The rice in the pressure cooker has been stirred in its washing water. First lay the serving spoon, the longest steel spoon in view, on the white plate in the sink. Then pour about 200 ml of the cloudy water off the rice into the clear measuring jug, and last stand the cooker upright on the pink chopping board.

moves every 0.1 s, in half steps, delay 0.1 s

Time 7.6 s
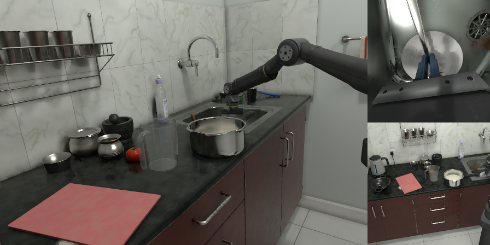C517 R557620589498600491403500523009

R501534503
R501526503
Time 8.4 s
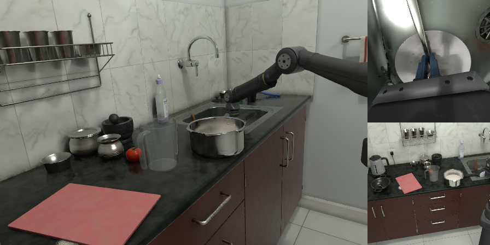C517 R557629589497600491403500524009

R500500500
R500498500500500500532
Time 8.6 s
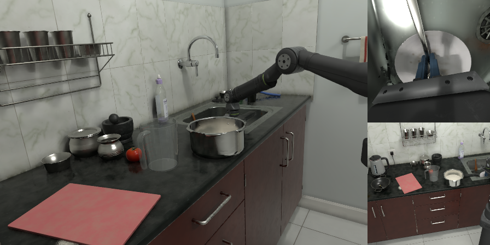C517 R557629589497600491403500524009

hold
R500500500
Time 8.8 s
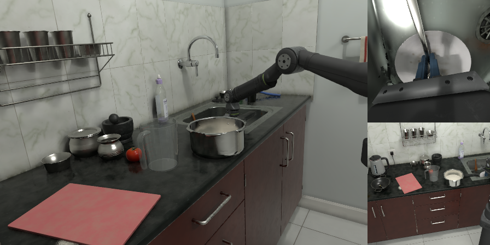C517 R557629589497600491403500524009

hold
hold
